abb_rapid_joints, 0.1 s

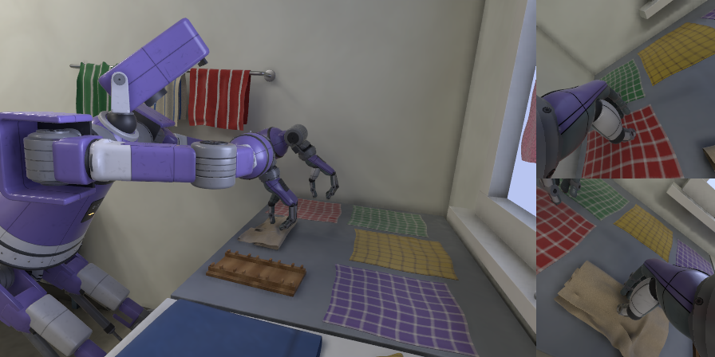R joints 127 -6 -91 79 -115 88 -85, 525 167 813, -20 8 -98, 97 -15 -21, 18, tips 15 31 124, 21 64 126, 4 63 125, -12 64 121. L joints 99 53 -41 83 57 -78 19, 655 354 863, 0 0 -100, -100 -2 0, 30, tips 15 -24 124, 21 -69 126, 4 -69 125, -13 -69 122. Torso joints 260. Base. Camera 593 -818 1157, -11 97 -21, 99 12 6
T_ROB_R: MoveAbsJ [126.7,-5.8,-90.9,78.5,-114.8,88.3,-84.8], vmax, fine, tool0;
T_ROB_R: g_MoveTo 17.7;
T_ROB_R: Set_thumb [15.2,30.6,124.0];
T_ROB_R: Set_index [20.8,63.5,125.6];
T_ROB_R: Set_middle [4.2,63.0,125.1];
T_ROB_R: Set_ring [-12.4,63.9,121.2];
T_ROB_L: MoveAbsJ [99.4,52.7,-41.3,83.0,57.1,-78.0,18.7], vmax, fine, tool0;
T_ROB_L: g_MoveTo 29.7;
T_ROB_L: Set_thumb [15.3,-24.3,124.4];
T_ROB_L: Set_index [20.9,-69.1,125.7];
T_ROB_L: Set_middle [3.6,-69.0,125.1];
T_ROB_L: Set_ring [-13.0,-69.4,121.5];
Set_torso [259.9];
Set_base [0.0,0.0,0.0];

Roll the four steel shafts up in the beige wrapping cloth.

T_ROB_R: MoveAbsJ [127.0,-5.8,-90.6,78.9,-114.5,88.8,-84.7], vmax, fine, tool0;
T_ROB_R: Set_thumb [14.9,31.1,124.8];
T_ROB_R: Set_index [20.6,63.5,125.6];
T_ROB_R: Set_middle [4.2,62.9,125.1];
T_ROB_R: Set_ring [-12.4,64.5,121.2];
T_ROB_L: g_MoveTo 30.0;
T_ROB_L: Set_thumb [15.2,-24.5,124.4];
T_ROB_L: Set_middle [3.9,-69.7,125.2];
T_ROB_L: Set_ring [-13.0,-69.9,122.2];
